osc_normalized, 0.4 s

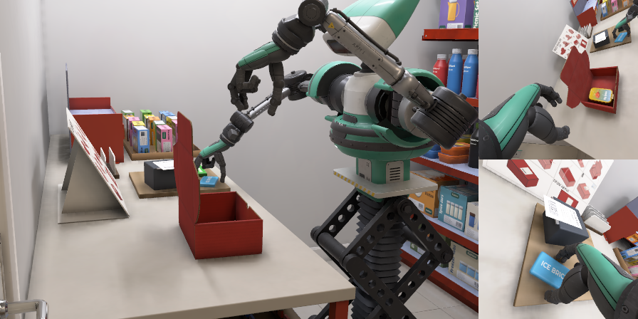R 414 -361 914, 0 0 -100, 93 -36 0, 72, tips 15 5 125, 23 93 126, 6 90 125, -10 40 65, -21 40 59. L 470 355 1246, 5 -6 -100, -70 71 -8, 50, tips 15 -14 124, 24 -79 125, 6 -80 125, -10 -40 66, -22 -39 60. Base. Camera 789 1403 1379, -25 -94 -22, -97 26 1

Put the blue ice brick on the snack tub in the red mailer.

[-0.002, 0.000, -0.020, 0.000, 0.000, 0.000, -0.60, 0.001, -0.034, -0.004, 0.000, 0.000, 0.000, 0.000, 0.013, -0.003, -0.001, -0.001, 0.006, 0.000, 0.000, 0.000, 0.000, 0.000, 0.000, 0.000, 0.000, 0.000, -0.02, 0.000, 0.000, 0.000, 0.000, 0.000, 0.000, 0.000, 0.000, 0.000, 0.000, 0.000, 0.000, 0.000, 0.000, 0.000, 0.000, 0.000, 0.000]
